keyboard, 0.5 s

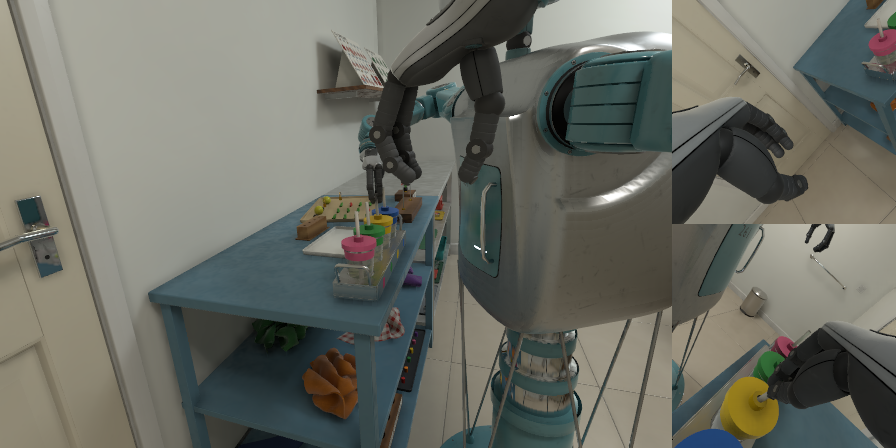R 95 206 922, 2 97 -23, -21 -22 -95, 0, tips 15 41 125, 21 50 125, 4 56 126. L 87 47 318, 0 100 0, 86 0 -51, 34, tips 15 -22 124, 21 -71 125, 5 -72 126. Base. Camera 378, -2 28 96, 100 7 0

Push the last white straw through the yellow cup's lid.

R> d3 f4 s4 i4 j2 L> x1
